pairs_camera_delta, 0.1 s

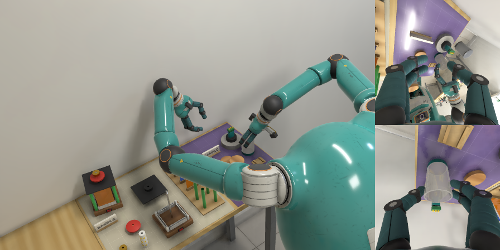R 252 56 1635, -25 55 80, -61 55 -57, 47, tips 0 -32 146, 12 32 147, -12 32 146. L 53 -12 1591, 61 53 59, 42 -85 32, 38, tips 0 28 146, 12 -27 146, -12 -27 147. Base. Camera 1161, -11 -78 -62

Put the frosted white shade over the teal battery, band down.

R: position x=-1 y=-5 z=-4 grip=-16 thumb thumb_x=+0 thumb_y=+13 thumb_z=-4 index index_x=+0 index_y=-11 index_z=-2 middle middle_x=+0 middle_y=-10 middle_z=-2 | L: position x=+0 y=+0 z=+0 thumb thumb_x=+0 thumb_y=+0 thumb_z=+0 index index_x=+0 index_y=+0 index_z=+0 middle middle_x=+0 middle_y=+0 middle_z=+0 | base forward=+0 left=+0 turn_left=+0.0
